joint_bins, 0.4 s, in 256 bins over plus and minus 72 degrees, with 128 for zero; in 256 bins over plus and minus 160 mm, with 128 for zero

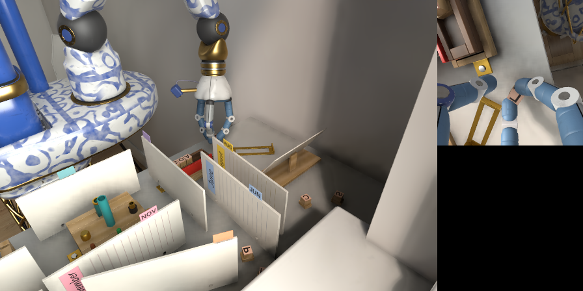R joints 64 25 14 134 -49 31 -47, 205 -305 38, -23 -19 -95, 73 61 -30, 21, tips 0 -25 147, 13 7 147, -14 7 147. Torso joints 474. Base. Camera -192 -813 470, 51 63 -59, 76 -65 -5

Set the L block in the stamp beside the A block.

147 109 136 128 167 132 116 11 128 128 128 128 128 128 128 128 128 128 128 128 128
